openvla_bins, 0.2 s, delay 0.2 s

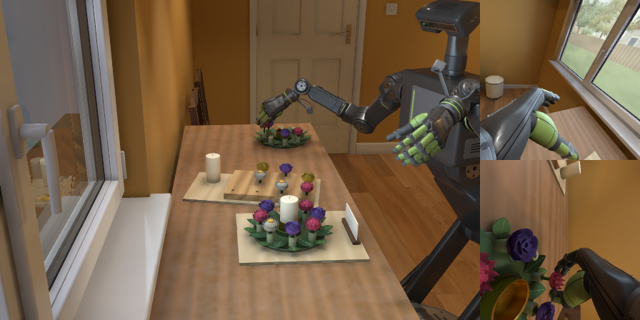R 106 -157 2245, -41 55 73, -76 24 -60, 33, tips 15 22 125, 24 69 125, 6 71 125, -10 42 57, -21 41 52. L 348 -36 1186, -84 48 26, 12 -30 95, 96, tips 15 12 123, 21 -106 124, 4 -106 125, -13 -107 122, -28 -104 102. Base. Camera 1585, -1 -93 -36

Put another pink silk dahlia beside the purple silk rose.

128 131 129 128 128 128 48 128 128 128 128 128 128 128 128 128 128 128 128 128 128 129 128 128 128 128 128 128 255 128 128 128 128 128 128 128 128 128 128 128 128 128 128 128 128 128 128
